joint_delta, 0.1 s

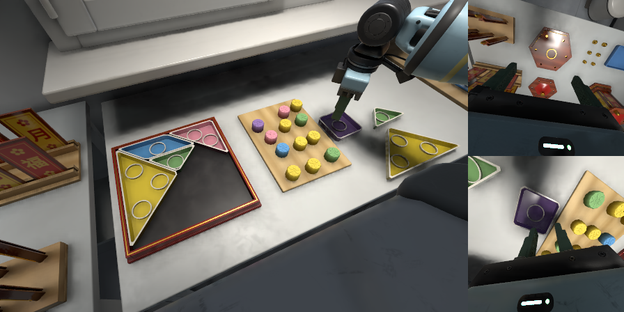R joints 110 72 -77 99 88 -93 -13, 488 -443 72, -5 2 -100, -64 77 5, 35. L joints 35 113 12 89 114 -102 4, 405 561 308, 0 0 -100, 0 100 0, 110. Torso joints 305. Base. Head -23 55. Camera 211 -28 455, 53 -22 -82, -39 -92 0

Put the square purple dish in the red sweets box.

R470529496505469544542515 L497501501498500501499500 B500500500 E500500
